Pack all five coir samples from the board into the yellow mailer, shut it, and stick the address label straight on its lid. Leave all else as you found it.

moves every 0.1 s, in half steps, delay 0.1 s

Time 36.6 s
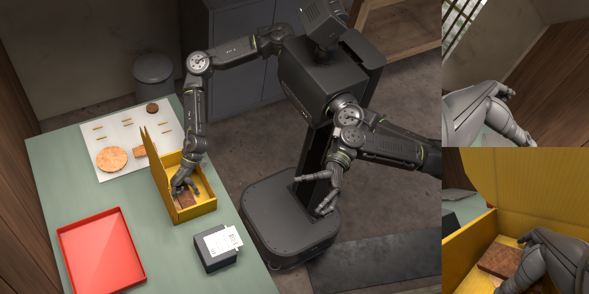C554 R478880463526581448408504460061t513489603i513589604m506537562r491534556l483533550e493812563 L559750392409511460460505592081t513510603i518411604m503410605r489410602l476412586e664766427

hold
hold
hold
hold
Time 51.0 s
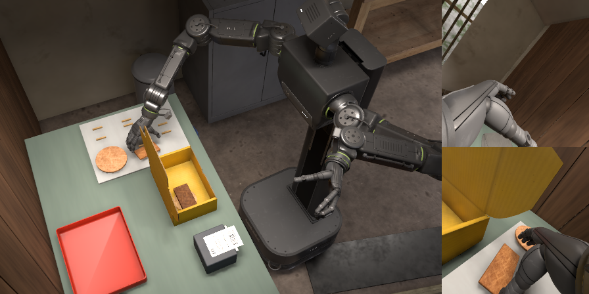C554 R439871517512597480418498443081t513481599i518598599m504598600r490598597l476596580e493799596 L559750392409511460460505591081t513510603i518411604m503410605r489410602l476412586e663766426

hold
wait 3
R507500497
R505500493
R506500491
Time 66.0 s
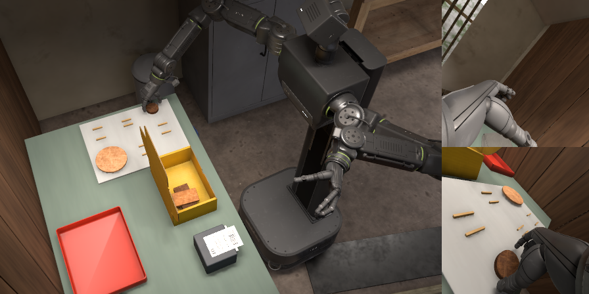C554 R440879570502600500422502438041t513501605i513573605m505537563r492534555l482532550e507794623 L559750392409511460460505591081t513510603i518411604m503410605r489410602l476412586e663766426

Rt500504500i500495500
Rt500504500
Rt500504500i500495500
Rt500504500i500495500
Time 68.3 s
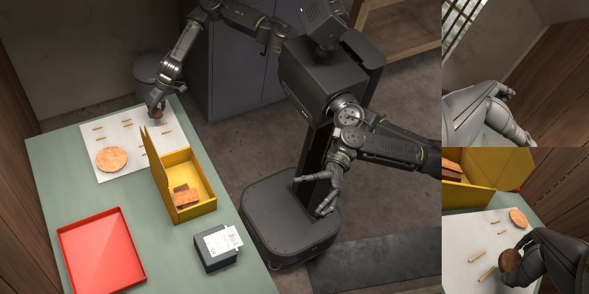C554 R450863544500600501427500432028t513510604i513564605m505538553r492535548l482535543e503790618 L559750392409511460460505591081t513510603i518411604m503410605r489410602l476412586e663766426

R555468361499488504500e451486418
R553468361500488502500
R553470361500488502500
R551472361498488502500
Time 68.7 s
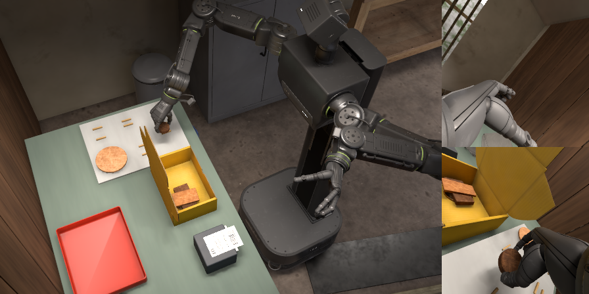C554 R458858522498600501431499427028t513510604i513564605m505538553r492535547l482535543e495788605 L559750392409511460460505591081t513510603i518411604m503410605r489410602l476412586e663766426

R549478358498488502500
R543488357497488504500e468502383
R537504358499488504500e473510374
R529530369499488504500e482522379
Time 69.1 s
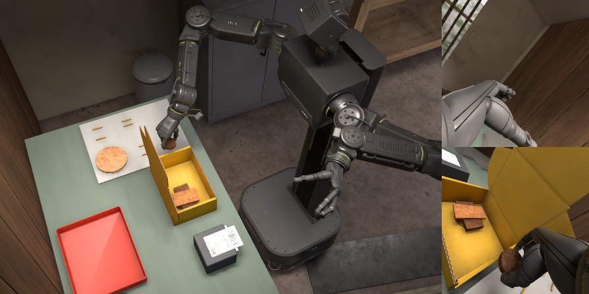C554 R465855500497600500436498423028t513510604i513564605m505538553r492535547l482535543e490788587 L559750392409511460460505591081t513510603i518411604m503410605r489410602l476412586e663766426

R522570398e491546399
R514602431498494502500e499566425
R508624465e505578448
R504622487 L506500501
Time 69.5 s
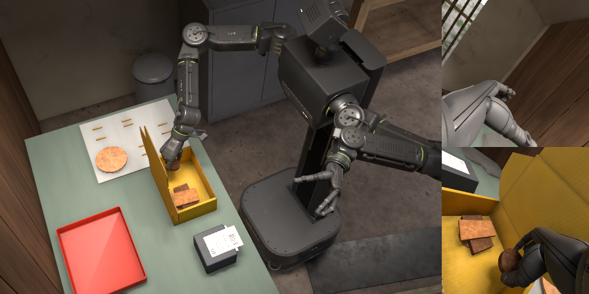C554 R468865484496600500440497420028t513510604i513564605m505538553r492535547l482535543e489796573 L559750391409511460460505591081t513510603i518411604m503410605r489410602l476412586e663766426

R504604499
R504576503
R504544501
R504522501
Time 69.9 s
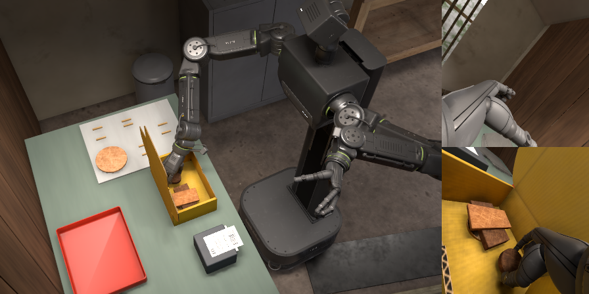C554 R468881484496600499440497420028t513510604i513564605m505538553r492535547l482535543e491804570 L559750392409511460460505591081t513510603i518411604m503410605r489410602l476412586e663766426

hold
hold
hold
hold
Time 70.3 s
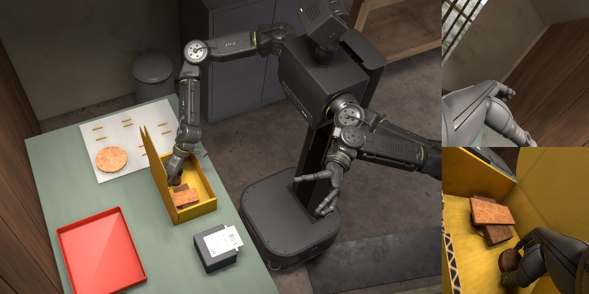C554 R468882484496600499440497420028t513510604i513564605m505538553r492535547l482535543e491805570 L559750392409511460460505591081t513510603i518411604m503410605r489410602l476412586e663766426

hold
R502502502
R501504504
hold
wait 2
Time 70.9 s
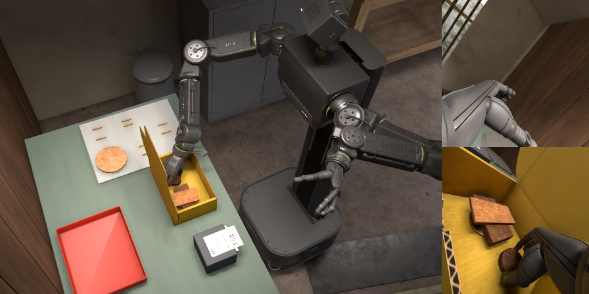C554 R468882484496600499440497420028t513511604i513564605m505538553r492535547l482535543e491805570 L559750392409511460460505591081t513510603i518411604m503410605r489410602l476412586e663766426

Rt500511499i501488498r499501500
R502502500t500504500i501495500r500501500
Rt500499500i500501500r500499500
Rt500499500r500499500
Rt500498500i500501500
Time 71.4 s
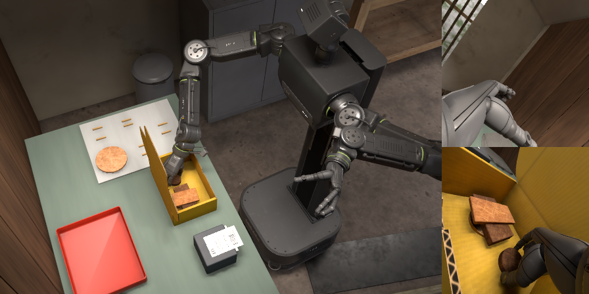C554 R467883484496600499440497420030t513509604i513567605m505538553r492535547l482535543e491805570 L559750392409511460460505591081t513510603i518411604m503410605r489410602l476412586e663766426

Rt500498500i500501500
Rt500495500i500505500m500500501r500500501l500500501
Rt499490500i500512500m500499505r500500503l500499503
Rt499487500i500516500m500500505r500499503
Rt500486499i500516498m500500505r500499505l501498504
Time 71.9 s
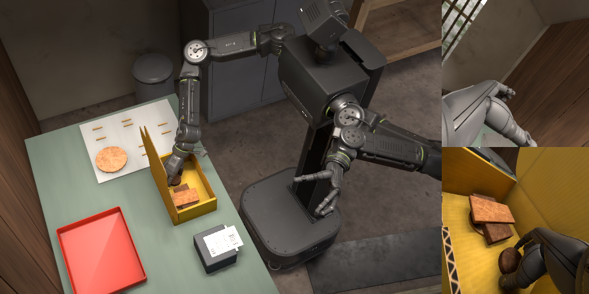C554 R467883484496600499440497420043t513501604i513577606m505537556r492535549l481535544e491805570 L559750392409511460460505591081t513510603i518411604m503410605r489410602l476412586e663766426

Rm500500505l500499502
Rt500496499r500500504
Rm500499503r500500502l500500501
Rr500500502
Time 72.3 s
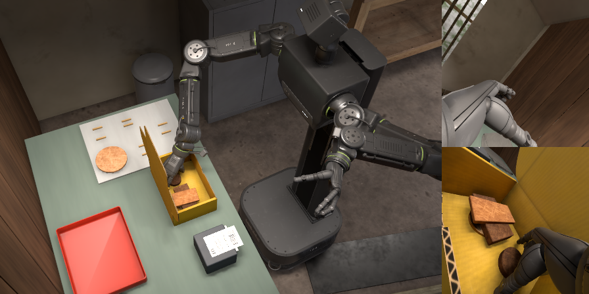C554 R467883484496600499440497420060t513490603i513588604m505537562r492534554l481533547e491805570 L559750392409511460460505591081t513510603i518411604m503410605r489410602l476412586e663766426

Rm500500501l501500501
Rl500500501
Rl500500501
Rl500500501
hold
Rl500500501
R504496501
R506478503
R507454505
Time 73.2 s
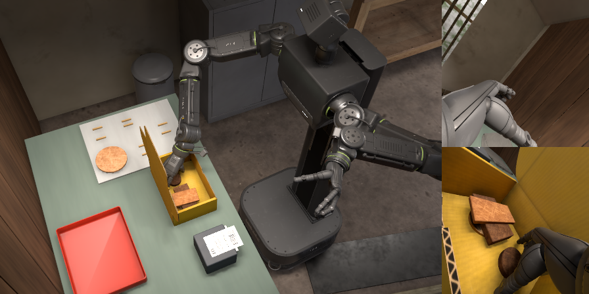C554 R467882484496600499440496420060t513490603i513588604m505537563r492534556l482533550e491805570 L559750392409511460460505591081t513510603i518411604m503410605r489410602l476412586e663766426

R509422508l501500500e491448519
R508396514
R505386529
R502388549
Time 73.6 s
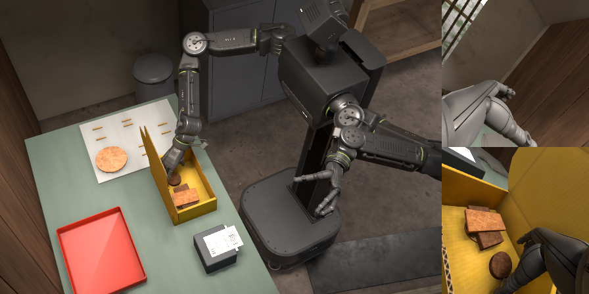C554 R468868486495600499440496420060t513490603i513588604m505537563r492534556l482533550e489796575 L559750392409511460460505591081t513510603i518411604m503410605r489410602l476412586e663766426

R495410576
R491434598
R489458598e518470596
R490474583e518478580
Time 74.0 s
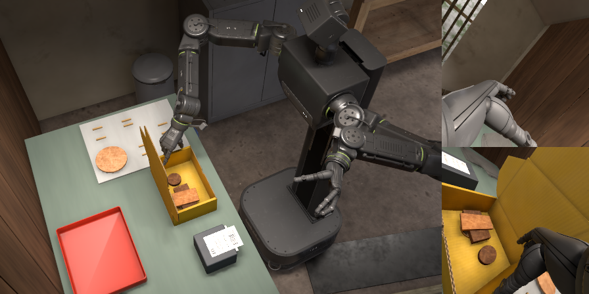C554 R466856499495600499440496420060t513490603i513588604m505537563r492534556l482533550e491789590 L559750392409511460460505592081t513510603i518411604m503410605r489410602l476412586e663766426

R494484556
hold
hold
R502500502
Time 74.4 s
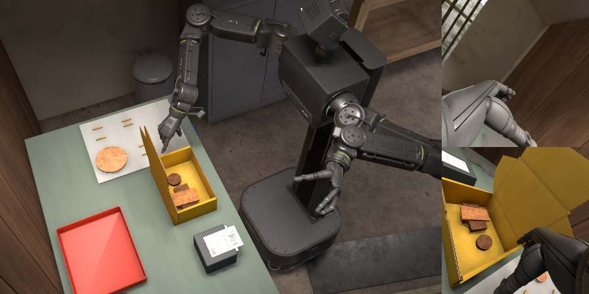C554 R465854506495600499440496420060t513490603i513588604m505537563r492534556l482533550e492787596 L559750392409511460460505592081t513510603i518411604m503410605r489410602l476412586e663766426

hold
hold
hold
Ri501501500m500500503
R504500499i503501500m499503517
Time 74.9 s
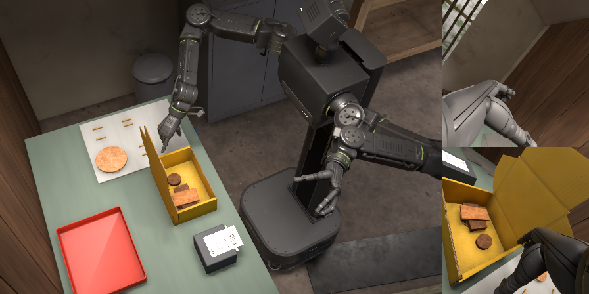C554 R465854506496600499440496420060t513490603i513588604m505537563r492534556l482533550e492787596 L559750392409511460460505591081t513510603i518411604m503410605r489410602l476412586e663766426

Ri505501500m499516533
Ri506501500m500542536
Rm501543524
Rm501535508
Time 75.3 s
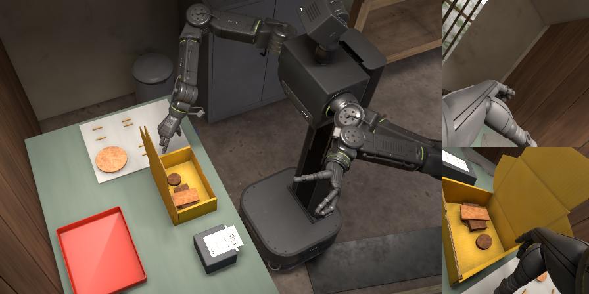C554 R465854506495600499440496420078t513490603i519588605m505572605r492534556l482533550e492787596 L559750392409511460460505591081t513510603i518411604m503410605r489410602l476412586e663766426

Rm501518501
hold
R504500501t500502501i500498501m500498500
R497502520495504505500t500507501i500492500m500490499
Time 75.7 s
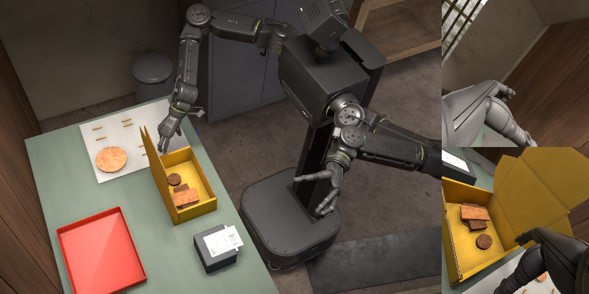C554 R465854506495600499440496420081t513490603i520588605m505588606r492534556l482533550e492787596 L559750392409511460460505591081t513510603i518411604m503410605r489410602l476412586e663766426

R486504544490510512500t500511501i500488500m500489499
R472506576482518521500t500511501i500489500m500489500
R462508599476524530500i500489500m500488500
R452512599471526536500t500505499i500487500m500488500
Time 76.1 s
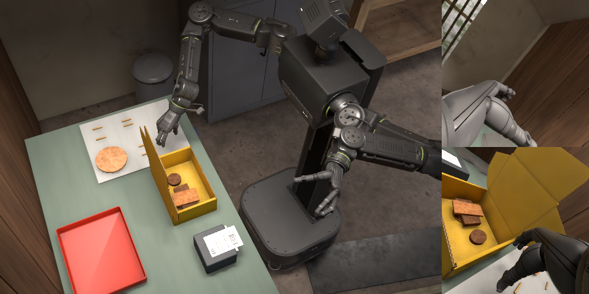C554 R460855516486599492435485426058t513503606i520573605m505573605r492534556l482533550e496791607 L559750392409511460460505592081t513510603i518411604m503410605r489410602l476412586e663766426

R445514584471528538500t500504498i500488500m500488500
R434520553471528538500t500508499i500489500m500489500
R421524521471530538500t500510500i500495500m500495500e508560499
R411528485469530537500t500512500i500496500m500496500
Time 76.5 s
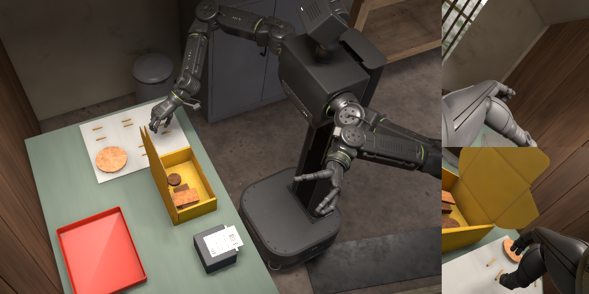C554 R449858526465592480430461440036t513511604i520559605m505560605r492534556l482533550e502800616 L559749392409511460460505592081t513510603i518411604m503410605r489410602l476412586e663766426

R404532457469530539500t500501500i500499500m500499500
R406544443469528539500t500504499i500496499m500495499r500500499
R412556444469528539500t500503500i500499500m500499500r499500500e485602398
R431562453474526534500t500505500r499500500
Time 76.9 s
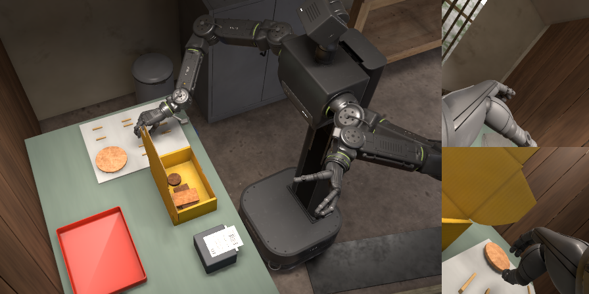C554 R433864519445579473432439460027t513517604i520556605m505557605r492534555l482533550e499813604 L559750392409511460460505591081t513510603i518411604m503410605r489410602l476412586e663766426

R449558465477520526500t500502500r500500501
R471542479485514518500t500505499i500498499m500498499r500500499
R488522488492508511500t500502500i500501500m500501500r501500500
Rm500501500
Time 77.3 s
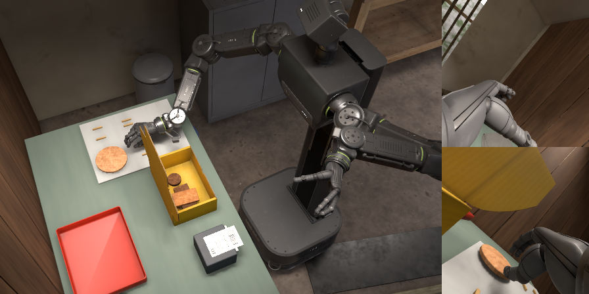C554 R426871514434569471437428472022t513521604i520556605m505557605r492534555l482533550e500823594 L559750392409511460460505591081t513510603i518411604m503410605r489410602l476412586e663766426

hold
R502500498
hold
R502502498
R497514495
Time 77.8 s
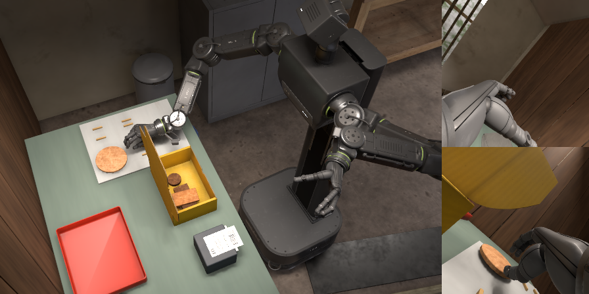C554 R426871514433568471437427473024t513521604i520558605m505558605r492534555l482533550e500824593 L559750392409511460460505591081t513510603i518411604m503410605r489410602l476412586e663766426

R489528494
R481540491
R473542489
R468534484
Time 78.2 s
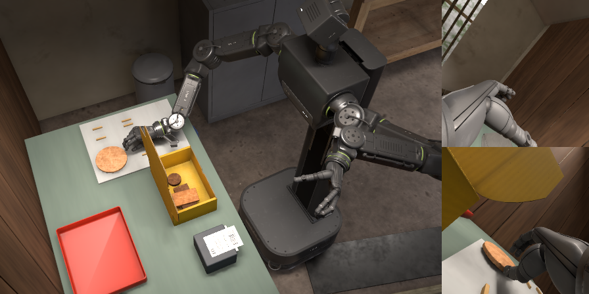C554 R423876513433568471437427473024t513521604i520558605m505558605r492534555l482533550e500827589 L559750392409511460460505591081t513510603i518411604m503410605r489410602l476412586e663766426

R463520481
R457508480
R455502480
R455500480
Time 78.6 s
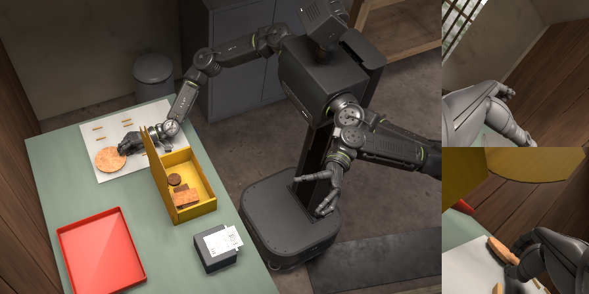C554 R417879511433568471437427473022t513523604i520558605m505558605r492534555l482533550e500829581 L559750392409511460460505591081t513510603i518411604m503410605r489410602l476412586e663766426

R457498480t499497501
R470498485t499496501
Rt499495501
Rt499495501
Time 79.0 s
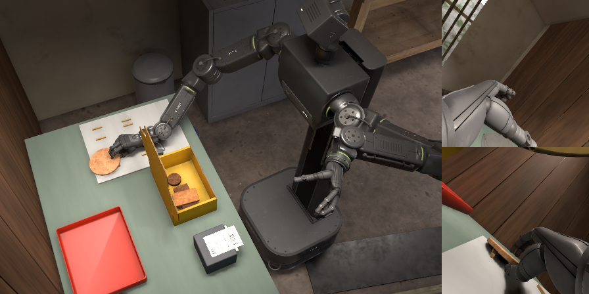C554 R410879508433568471437427473022t513524604i520558605m505558605r492534555l482533550e500829573 L559750392409511460460505591081t513510603i518411604m503410605r489410602l476412586e663766426

Rt500494501
hold
Rt499493501
Rt499498501i500498500m500499500
R504500499t500502501i500495500m500496501
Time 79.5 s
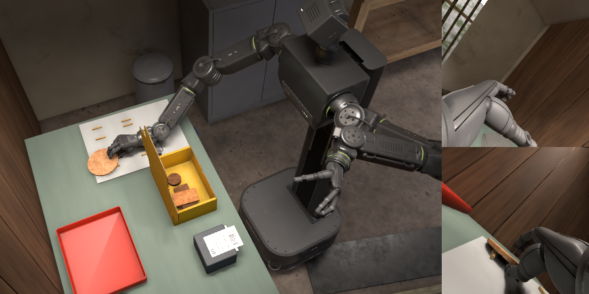C554 R409879507433568472437427473022t512523604i520558605m505558605r492534555l482533550e500829572 L559750392409511460460505591081t513510603i518411604m503410605r489410602l476412586e663766426

R502500498t500503500i500495500m500496500
R501498496t500504500i500495500m500495500
Rt500504500i500495500m500495500
R502496498t500499500i500499500m500495500
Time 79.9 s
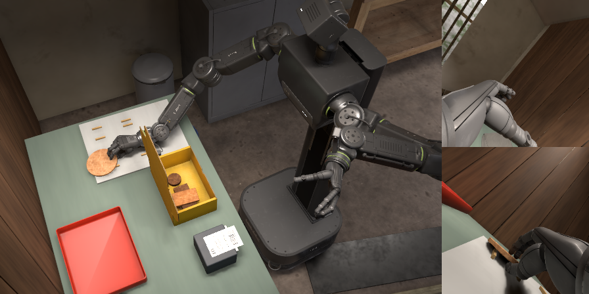C554 R409880507433569472437427473013t513527605i520552606m505553605r492534555l482533550e500829571 L559750392409511460460505591081t513510603i518411604m503410605r489410602l476412586e663766426

R502496498t500501500i500498500m500499500
R500496498t501508497i499496498m500497498r499500499
Rt501515495i499492497m500494497r499500497l500500498
Rt502519493i499491497m499492496
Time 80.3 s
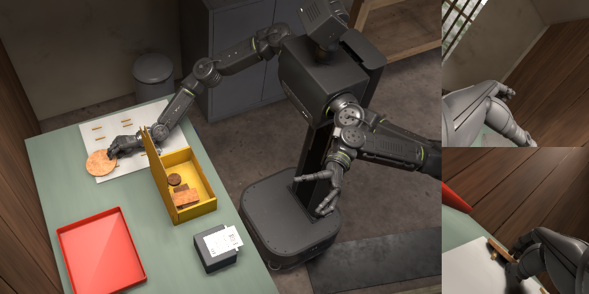C554 R408880507433568471437427473011t513528604i520551605m506552605r491534554l482533549e500829570 L559750392409511460460505591081t513510603i518411604m503410605r489410602l476412586e663766426

R506494501m499491496l500500498
R512480512506500501500t502516494r500500498l501500498
R519460530512500500500r500500498e483470562
R530434552522500500500t501515495i498491497r500500498l500500498
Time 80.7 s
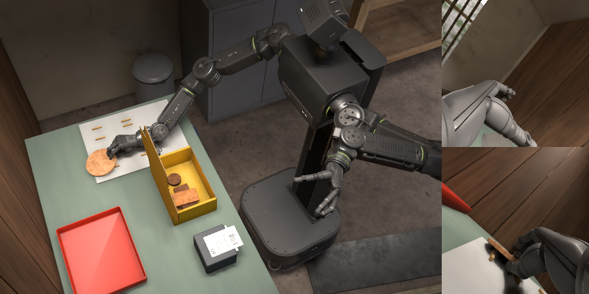C554 R409877508432568473438427472008t513530603i521551605m505551605r491533552l482533547e499828574 L559750392409511460460505592081t513510603i518411604m503410605r489410602l476412586e663766426

R541412570531500499500
R551402582535500498500i498490497r500500498l500500498
R558398585535498498500
R573404584534492492500e511408624
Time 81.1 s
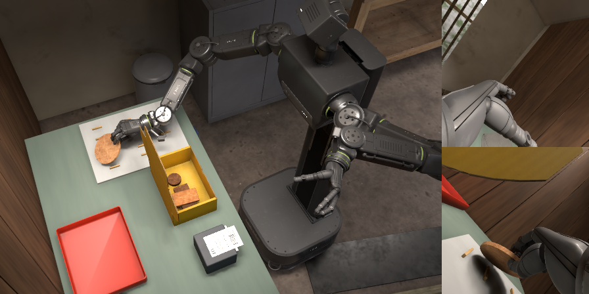C554 R415863520432572485438432460005t512532603i520550606m505550605r492533549l482533544e497816595 L559749392409511460460505592081t513510603i518411604m503410605r489410602l476412586e663766426

R587414582529484487500i498490496m500492497r500501498l500501499e523406622
R597422582526480480500
R602426579523476476500
R605424571517476471500
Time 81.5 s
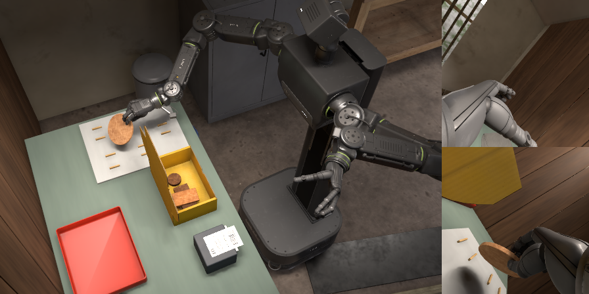C554 R428851534439579491437445445005t512532603i520549605m505550605r492534548l482534543e501801614 L559750392409511460460505592081t513510603i518411604m503410605r489410602l476412586e663766426

R605424561512474464500
R604428545505472458500
R599432527499472457500
R592440508493472456500
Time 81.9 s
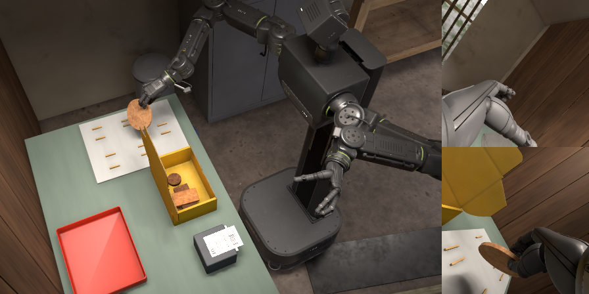C554 R444840543458590488436461434005t512532603i520549605m505550605r492534548l482534543e511791628 L559750392409511460460505592081t513510603i518411604m503410605r489410602l476412586e663766426

R583446490489472458500
R575454468485472457500
R566460449483472460500
R557470427478472462500
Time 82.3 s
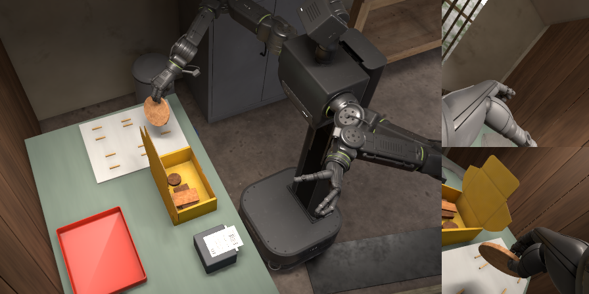C554 R457833540481596478438471427005t512532603i520549605m505550605r492534548l482534543e515788632 L559750392409511460460505591081t513510603i518411604m503410605r489410602l476412586e663766426

R549480407474470465500e459486458
R541490391471470469500e445488442
R537498381470470472500
R531506371469472478500t503512496m499491496r500501499l500501499
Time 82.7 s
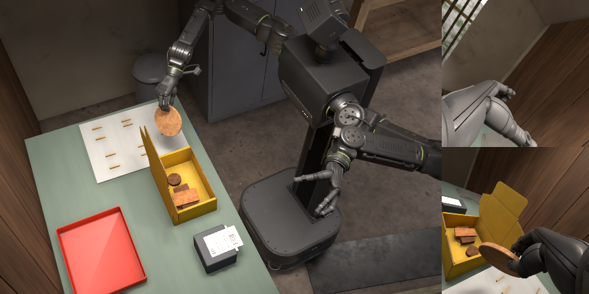C554 R464831524504593464446472421005t512532603i520549605m505550605r492534548l482534543e508786624 L559750392409511460460505591081t513510603i518411604m503410605r489410602l476412586e663766426

R526512364466472484500
R524520364465470492500
R523524368464468500500
R524528376464468506500
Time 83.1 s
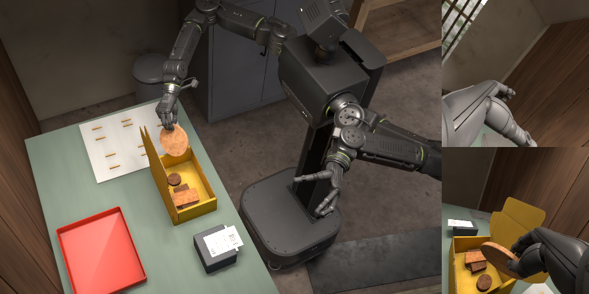C554 R468833503517585450457461418005t513531603i520549605m505549605r492535547l481535543e498792611 L559750392409511460460505591081t513510603i518411604m503410605r489410602l476412586e663766426

R524530384465468512500
R523530401466468518500
R523532415467468525500
R520532434471470529500
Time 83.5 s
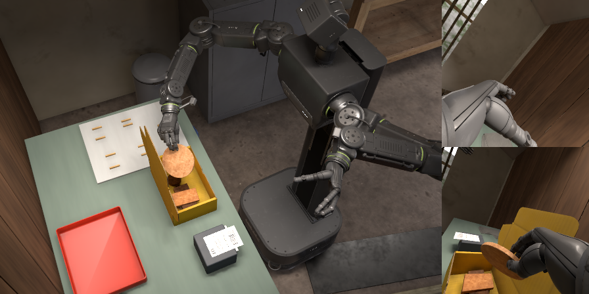C554 R471838486521577440476444420005t513531603i520549605m505549605r492535547l481535543e496811598 L559750392409511460460505591081t513510603i518411604m503410605r489410602l476412586e663766426

R519534449474472534500e519594440
R520532457475474536500
R519532461477476537500
R516528464480478533500
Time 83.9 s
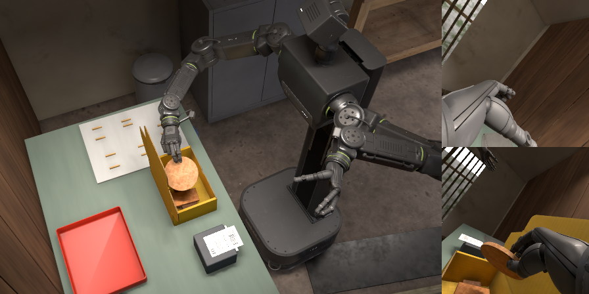C554 R474843478517572432499431427005t513531603i520549605m505549605r492535547l481535543e499824590 L559750392409511460460505591081t513510603i518411604m503410605r489410602l476412586e663766426

R513522472483482527500t501513495m500493496r500501500
R509516481489488518500
hold
hold
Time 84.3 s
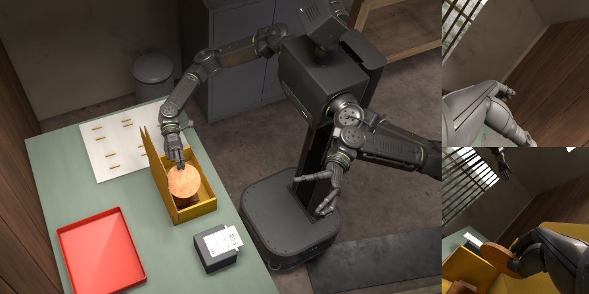C554 R475846474515568428513427433005t512532603i520549605m505549605r492536547l481535543e501830584 L559750392409511460460505591081t513510603i518411604m503410605r489410602l476412586e663766426

hold
R504498499
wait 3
R504498499
hold
hold
R505518497502500500500t501510497i499492497
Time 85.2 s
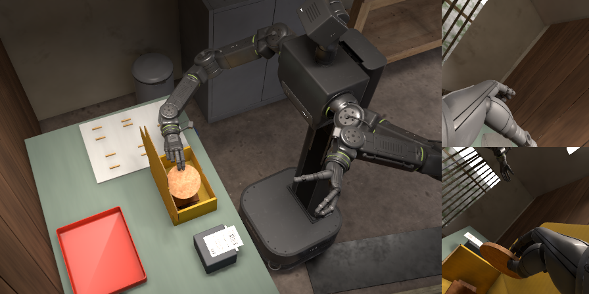C554 R475846474515568428513427433005t512532603i520549605m505549605r492536547l481535543e501830584 L559750392409511460460505591081t513510603i518411604m503410605r489410602l476412586e663766426

R505540497t500508498m500494497
R505564497t500506498i499493497m500495497
R502576498504500501500i499495498
R504574499t501506498i499496499m500496498e517528474
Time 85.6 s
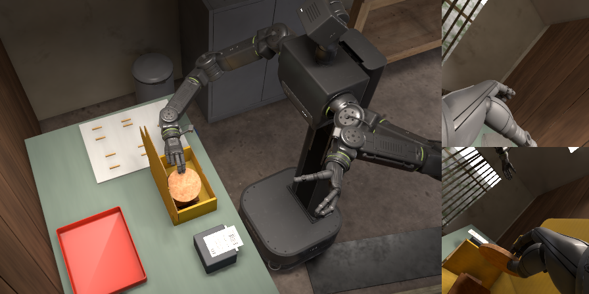C554 R475854474515569429513427433006t512530604i520548605m505549604r492536547l481535543e503834582 L559750392409511460460505591081t513510603i518411604m503410605r489410602l476412586e663766426

R504568499i499497499m500497498e512522476
R504556501506500503500t501506499m500497499
R504546503510500504500t501505499
R501536506513500504500m499497499
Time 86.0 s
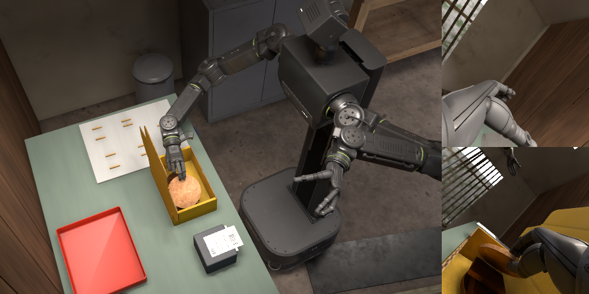C554 R475864474514571431514429431006t512530604i520548605m506549604r492536547l481535543e505836580 L559750392409511460460505591081t513510603i518411604m503410605r489410602l476412586e663766426

R501530508516500503500t501506498l501500501
R501520508
Rr500500501
hold
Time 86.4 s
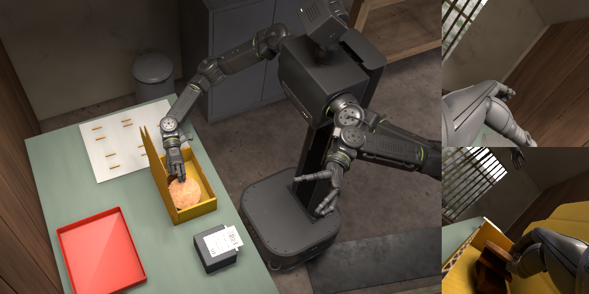C554 R475868475514575435515434427008t512528605i519548605m505549604r492536547l482535543e505836580 L559750392409511460460505591081t513510603i518411604m503410605r489410602l476412586e663766426

R504502501i500498499
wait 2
Rt499500500i500502500m500502500l501500500
Rt499500500m501502500
Rt500501500i500504501m501504501
Rt500501500i500504501
Ri500504501m501504501
